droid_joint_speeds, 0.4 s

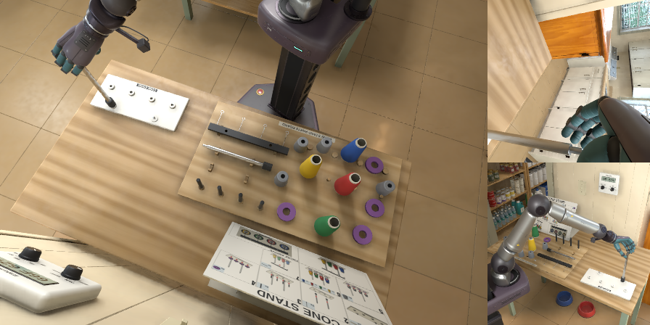R joints 27 36 4 87 -44 6 -11, 657 -301 240, 15 -64 -75, 97 23 0, 33, tips 15 23 124, 21 71 125, 4 70 125, -12 71 121, -28 73 109. Torso joints 755. Base. Camera 764 361 871, -27 -20 -94, -65 76 2

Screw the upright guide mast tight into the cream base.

[0.02, 0.08, 0.08, -0.27, 0.33, 0.48, 0.26, 0.66, 0.000, 0.005, 0.000, 0.000, 0.000, 0.000, 0.000, 0.000, 0.000, 0.000, -0.003, 0.000, 0.000, -0.003, 0.000, 0.000, 0.000, 0.000, 0.000]
